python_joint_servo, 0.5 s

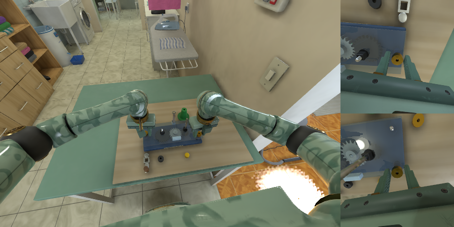R joints 44 42 -57 113 96 -121 94, 400 -201 82, 0 0 -100, 9 -100 0, 33. L joints 67 18 -82 89 99 -108 -86, 447 48 82, -1 0 -100, 17 98 0, 33. Torso joints 371. Base. Head -10 51. Camera 130 -14 602, 62 -11 -78, -18 -98 0
right.servo_j([0.775, 0.724, -0.994, 1.964, 1.676, -2.113, 1.638])
right.gripper.move(0.033)
left.servo_j([1.177, 0.310, -1.433, 1.555, 1.720, -1.880, -1.498])
left.gripper.move(0.033)
torso.move(0.371)
base.move(0.000, 0.000, 0.000)
head.move(-0.179, 0.889)

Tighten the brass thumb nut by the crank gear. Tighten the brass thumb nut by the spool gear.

right.servo_j([0.744, 0.704, -0.952, 1.965, 1.677, -2.165, 0.560])
left.servo_j([1.229, 0.311, -1.500, 1.552, 1.737, -1.819, -0.414])
head.move(-0.180, 0.889)
